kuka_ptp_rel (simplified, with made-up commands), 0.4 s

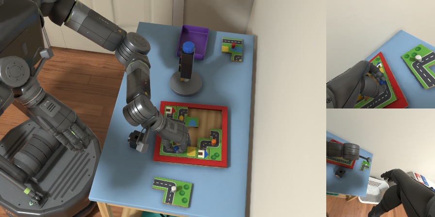R joints 123 44 -80 132 -97 96 -93, 402 -123 283, 0 0 -100, 100 0 0, 96, tips 15 -12 123, 21 106 124, 4 106 125, -13 107 122, -28 104 102. L joints 67 15 -60 86 16 -98 72, 611 90 39, 1 6 -100, -92 -40 -3, 7, tips 15 -35 124, 24 -55 126, 6 -59 126, -10 -41 63, -21 -39 57. Torso joints 179. Base. Camera 868 -474 1162, -27 50 -82, 88 48 1

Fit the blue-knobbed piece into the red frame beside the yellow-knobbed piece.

L: PTP_REL {A1 -0.34, A2 -0.24, A3 -0.21, A4 -0.53, A5 -0.35, A6 0.55, A7 0.18}
L: GRIP(5.5)
L: SET_thumb({thumb_x -0.1, thumb_y 4.0, thumb_z 1.1})
L: SET_index({index_x 0.4, index_y -1.4, index_z 0.5})
L: SET_middle({middle_x 0.1, middle_y -2.9, middle_z 1.0})
